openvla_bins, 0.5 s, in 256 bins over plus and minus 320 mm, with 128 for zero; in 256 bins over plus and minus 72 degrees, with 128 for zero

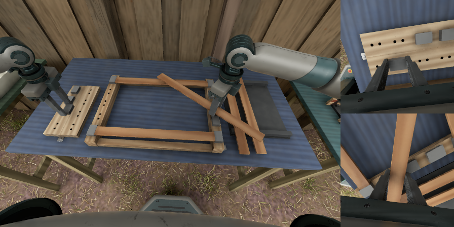R 187 -18 625, -1 59 81, 66 -60 45, 37. L -446 -23 642, 0 59 81, 6 -81 59, 44. Base. Head 3 54. Camera 576, 0 -59 -81

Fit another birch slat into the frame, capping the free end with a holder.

71 133 124 129 99 89 55 140 131 126 128 128 128 68 128 128 128 128 128
